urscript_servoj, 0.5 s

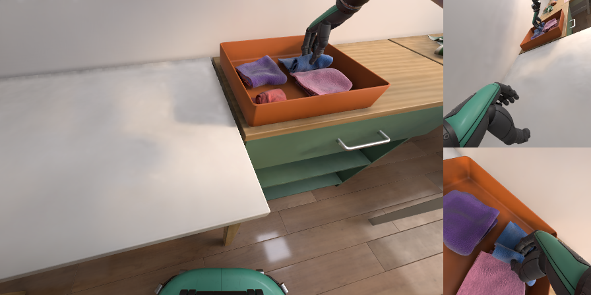R joints 121 25 -92 32 95 -76 -7, 762 -282 852, -23 -6 -97, 94 22 -24, 6, tips 17 40 121, 22 60 125, 4 61 124, -13 58 122, -28 61 110. L joints -20 67 80 108 110 -91 -30, 415 471 931, 12 -9 -99, -82 55 -15, 66, tips 15 -6 124, 21 -88 125, 4 -88 125, -12 -88 121, -27 -88 110. Torso joints 82. Base. Head 0 32. Camera 245 1 1087, 59 0 -80, 0 -100 0
servoj([2.1114, 0.4395, -1.6016, 0.5573, 1.6623, -1.3178, -0.1156]) # right
rq_move(240) # right
set_thumb([0.017, 0.040, 0.121]) # right
set_index([0.022, 0.060, 0.125]) # right
set_middle([0.004, 0.061, 0.124]) # right
set_ring([-0.013, 0.058, 0.122]) # right
set_little([-0.028, 0.061, 0.110]) # right
servoj([-0.3415, 1.1773, 1.3957, 1.8792, 1.9183, -1.5900, -0.5162]) # left
rq_move(79) # left
set_thumb([0.015, -0.006, 0.124]) # left
set_index([0.021, -0.088, 0.125]) # left
set_middle([0.004, -0.088, 0.125]) # left
set_ring([-0.012, -0.088, 0.121]) # left
set_little([-0.027, -0.088, 0.110]) # left
set_torso([0.082])
set_base([0.000, 0.000, 0.0000])
set_head([-0.0014, 0.5589])

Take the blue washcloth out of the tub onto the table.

servoj([2.1427, 0.6863, -1.6616, 0.9757, 1.6433, -1.1172, 0.0624]) # right
rq_move(255) # right
set_thumb([0.019, 0.065, 0.109]) # right
set_index([0.020, 0.041, 0.118]) # right
set_middle([0.005, 0.052, 0.121]) # right
set_ring([-0.013, 0.055, 0.122]) # right
set_little([-0.028, 0.056, 0.110]) # right
rq_move(80) # left
set_thumb([0.015, -0.007, 0.124]) # left
set_middle([0.004, -0.087, 0.125]) # left
set_little([-0.028, -0.089, 0.110]) # left
set_base([0.000, 0.000, 0.0001])
